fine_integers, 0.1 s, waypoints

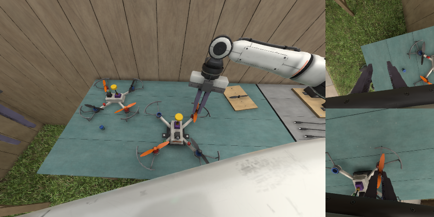R 390 -237 109, -20 12 -97, -52 -85 0, 12. L 380 380 199, 0 0 -100, 92 -38 0, 45. Base. Camera 142 -17 515, 58 -14 -80, -23 -97 0
39047,-23685,10882,-29407,8299,3561,1176,37967,38020,19911,26097,17463,57,4458,0,0,0

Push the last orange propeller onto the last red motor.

39053,-23683,10782,-29391,8193,3614,33,37968,38036,19939,26182,17401,-1,4458,-1,1,4
